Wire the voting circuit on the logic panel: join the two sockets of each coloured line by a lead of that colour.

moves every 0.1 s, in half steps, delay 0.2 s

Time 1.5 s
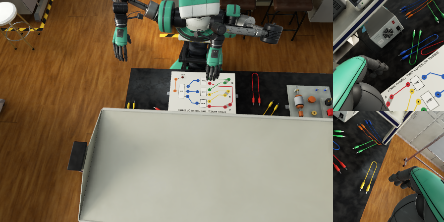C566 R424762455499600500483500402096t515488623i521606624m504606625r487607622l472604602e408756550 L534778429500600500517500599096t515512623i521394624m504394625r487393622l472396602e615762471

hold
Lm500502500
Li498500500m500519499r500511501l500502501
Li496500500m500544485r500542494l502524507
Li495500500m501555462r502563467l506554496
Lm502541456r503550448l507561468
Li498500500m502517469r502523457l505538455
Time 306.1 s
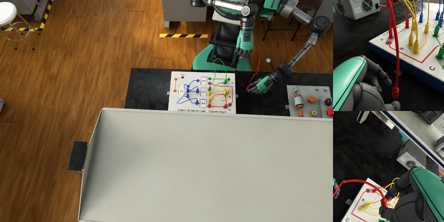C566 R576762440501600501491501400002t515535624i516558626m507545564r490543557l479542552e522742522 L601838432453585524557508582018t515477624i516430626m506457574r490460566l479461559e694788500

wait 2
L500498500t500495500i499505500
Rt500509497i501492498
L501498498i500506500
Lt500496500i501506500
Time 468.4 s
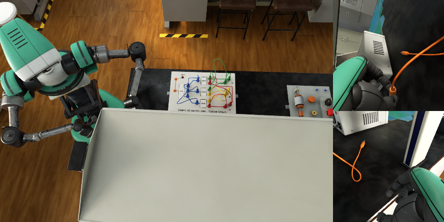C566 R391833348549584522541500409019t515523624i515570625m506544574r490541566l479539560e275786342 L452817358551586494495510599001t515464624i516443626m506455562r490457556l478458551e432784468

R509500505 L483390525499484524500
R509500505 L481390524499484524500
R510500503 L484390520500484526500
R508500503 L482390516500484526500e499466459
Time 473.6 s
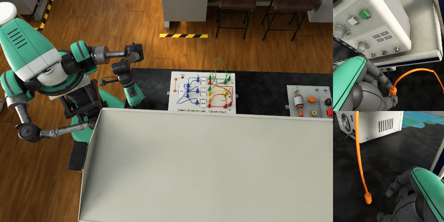C566 R414837351554582519542493410019t515523624i515570625m506544574r490541566l479539560e293790349 L440762371500600500457500590001t515465625i516442626m506455563r490457556l478458551e431770456

R527498514e526514518
R515498510
hold
hold
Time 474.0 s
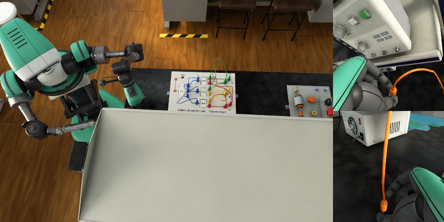C566 R421838354556581518542491410019t515523624i515570625m506544574r490541566l479539560e300792354 L440762371500600500457500590001t515465625i516442626m506455563r490457556l478458551e431769456

hold
R496498502t500504500i500497500
R495498503t500506500i500495500e496512499
Ri500495500e494518501
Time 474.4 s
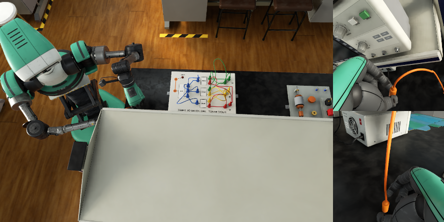C566 R422837354556581518542491410019t515523624i515570625m506544574r490541566l479539560e301793355 L439762371500600500457500590001t515465625i516442626m506455563r490457556l478458551e431770456

Rt500505500i500495500
Rt500504500i500495500
Rt500504500i500495500
Rt500504500i500494500
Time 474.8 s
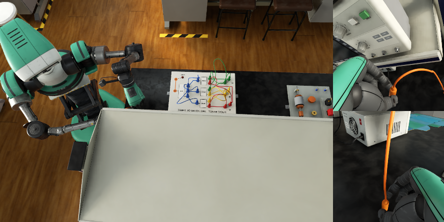C566 R421837354556581518542491410009t515530624i515564626m506544574r490541566l479539560e300795355 L439762371500600500457500590001t515465625i516442626m506455563r490457556l478458551e431769456

Rt500505500i500494500
Rt500505500i501494500
Rt500504499i501496499
Rt501510497i502490496m500500498r500500498l500501498
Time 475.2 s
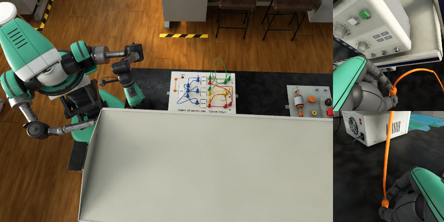C566 R421837354556581518542491410002t515534625i516559626m506544574r490541566l479539560e300795355 L440762371500600500457500590001t515465625i516442626m506455563r490457556l478458551e431770456

Rt502516494i503484493m500500497r500500497l501500497
Rt502517493i503483493m500500497l501500497
Rt502518493i503482493m500500497r500500497l501501497
Rm500500497r500500497l501500497
